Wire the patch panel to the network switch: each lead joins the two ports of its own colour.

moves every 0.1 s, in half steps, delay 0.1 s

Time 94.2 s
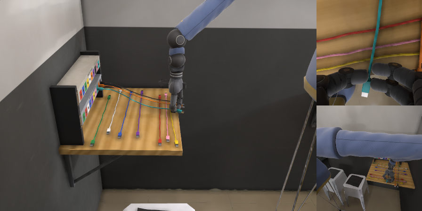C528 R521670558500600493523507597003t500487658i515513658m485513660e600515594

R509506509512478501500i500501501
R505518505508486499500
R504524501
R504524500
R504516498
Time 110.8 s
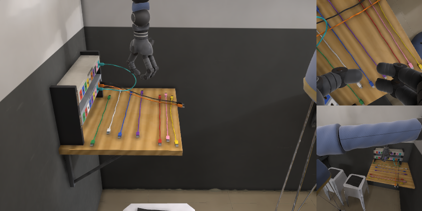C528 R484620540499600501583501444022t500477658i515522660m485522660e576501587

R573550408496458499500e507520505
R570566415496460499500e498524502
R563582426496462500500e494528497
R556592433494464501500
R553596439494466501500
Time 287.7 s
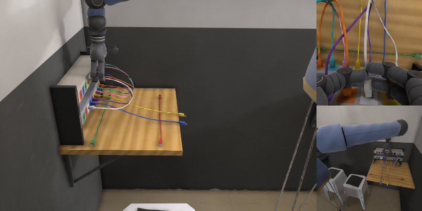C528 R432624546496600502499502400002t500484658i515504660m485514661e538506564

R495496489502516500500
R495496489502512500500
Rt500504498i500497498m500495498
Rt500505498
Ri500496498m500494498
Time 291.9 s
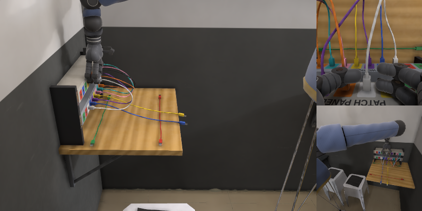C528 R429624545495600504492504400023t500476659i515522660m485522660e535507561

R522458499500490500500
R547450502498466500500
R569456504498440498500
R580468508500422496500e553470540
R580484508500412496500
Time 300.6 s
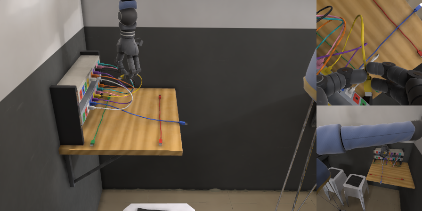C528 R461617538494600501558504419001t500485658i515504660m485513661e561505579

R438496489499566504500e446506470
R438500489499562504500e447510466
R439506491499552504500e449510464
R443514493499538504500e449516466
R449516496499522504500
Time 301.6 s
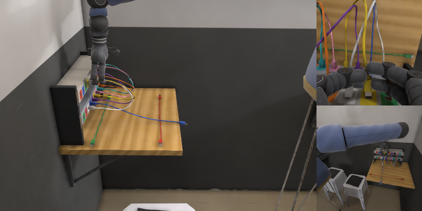C528 R434623536493600502502502400001t500485658i515504660m485513661e541509565

hold
Rt500504498i500497498
R501498496
R499500494
R497498492500500502500
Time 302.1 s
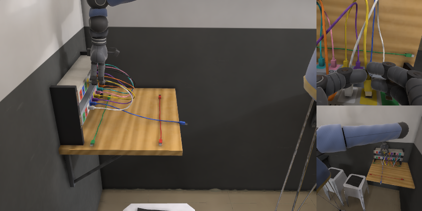C528 R434623536492600502502502400002t500485659i515504661m485513661e541509565

R495498495
R496496499
R498496500500502500500
R498496498500508500500
R497498494502514500500
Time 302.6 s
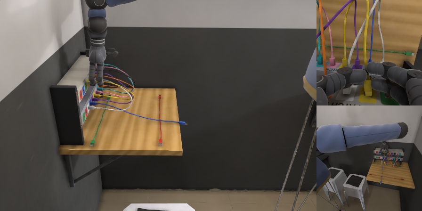C528 R432624536491600502501502400002t500485659i515504661m485513661e540510565

R497496490502516500500
R495496489500514500500
R495496491500510500500t500505498
Rt500506497i500496498m500494497
Ri500495497
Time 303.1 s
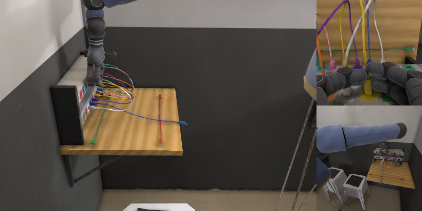C528 R431624535492600504489503401002t500484659i515504660m485513661e538511563

Rt500507496m500493496
Ri500495497
R496494497500498502500t500512493i500491494m500489494
R492494497500494502500t500518489i500486491m500484491
R487494496500492504500t500519488i500485490m500483490
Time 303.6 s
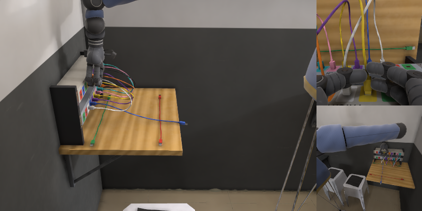C528 R431624535492600504490503401000t500485658i515503660m485513661e538511563

R483496496503492506500
R479496496501494508500m500483490
R473496495501496510500t500518488
R475496495501500508500
R473494493501506506500
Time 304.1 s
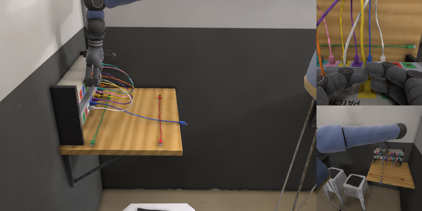C528 R429624535487599505494504400000t500486658i515503660m485513661e539511564

R477494493500510502500
R485492492500510498500
R493492491499504494500
R497492494499496494500
R501492496500492496500
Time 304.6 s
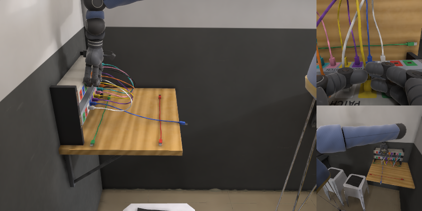C528 R429624534490599505489504401000t500486658i515502660m485513661e537511562

R505492495500494498500
R505492495500496498500m500483490
hold
Rt500519488
hold
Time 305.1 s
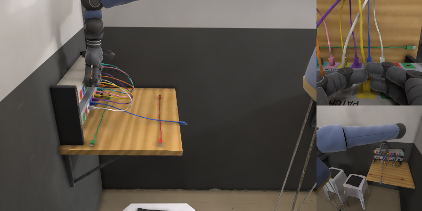C528 R429624534491600504492504400000t500486658i515503660m485512661e537511562

hold
R501492496i500485490m500483490
R498492496
Rt500512492i500493494m500489493
Rt500500497i500508498m500501497
Rt500492500i500518500m500509499
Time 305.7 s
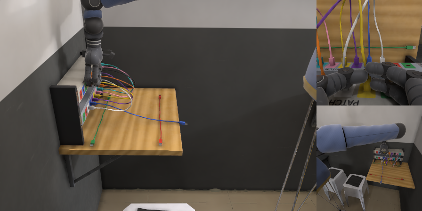C528 R429624534492600504492504400000t500486658i515505660m485513661e537511562

R500494496t500490501i500518500m500510499
Rt500490501i500514501m500510500
Rt500493502i500506501m500504500
Rt500498500
Rt500501500m500499500
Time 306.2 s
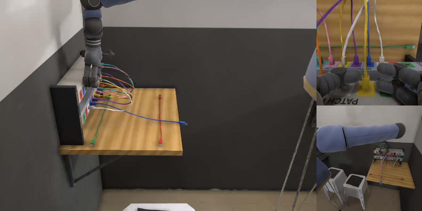C528 R429624534491600504493504400025t500475659i515522660m485522660e536511562

Ri500499500
Rt500502500
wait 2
R510478497e498490500
R521458493500496498500e505476505
R543442487497480494500e516454514
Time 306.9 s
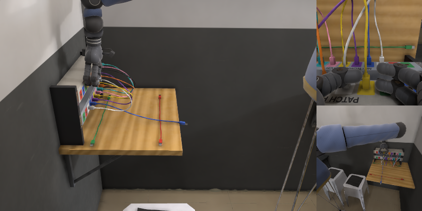C528 R430620534492600504494504400022t500477659i515522660m485522660e538508563

R565442474495464491500e520448516
R590464461496448486500
R600484447499436488500
R606512443499432490500e529480521
R606518441499434494500e531476520
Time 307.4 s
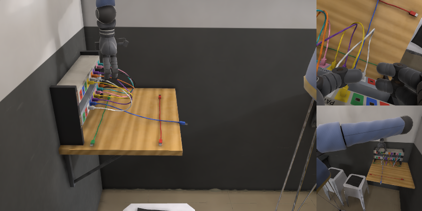C528 R453613524499600500541501409022t500477659i515522660m485522660e547498570

R606520441500436496500
R606524441500436498500
R604534443500436498500
R602546445500438498500e524518517
R593562452500442500500e520524514
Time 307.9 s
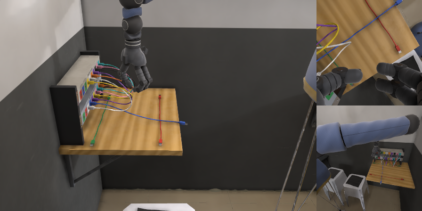C528 R480622509499600501584501446022t500477659i515522660m485522660e556499576

R580576460499448504500
R571592469499454504500
R560598479499458506500e517544510
R553602485499462506500e515542510
R547598486497468506500e517548508
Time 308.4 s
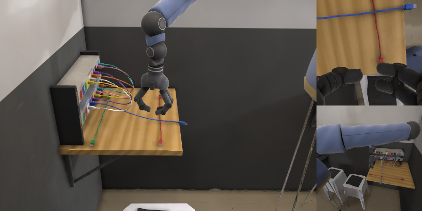C528 R497647502494600500599506486022t500477659i515522660m485522660e559509578

R537590489499476506500e519556510
R523576493499484504500
R514560496498492502500
R506544497
R502522498
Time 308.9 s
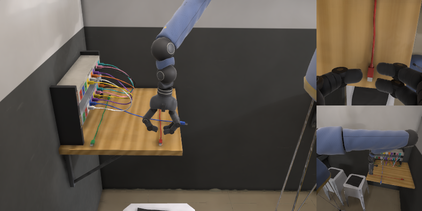C528 R503666500492600498600508500022t500477659i515522660m485522660e559520578

R504506498
R502496498500500502500
hold
hold
hold
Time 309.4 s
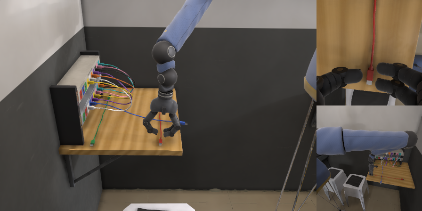C528 R503667500491600497600509500022t500477659i515522660m485522660e560520578

hold
R500498498
hold
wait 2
R502508498500502500500
R502520498500506500500
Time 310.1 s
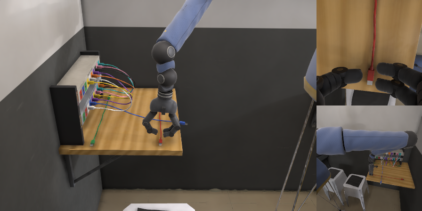C528 R503668500491600497600509499022t500477659i515522660m485522660e559521578

R502526498500506500500
R502524498500504500500
R502524498
R502522498
hold
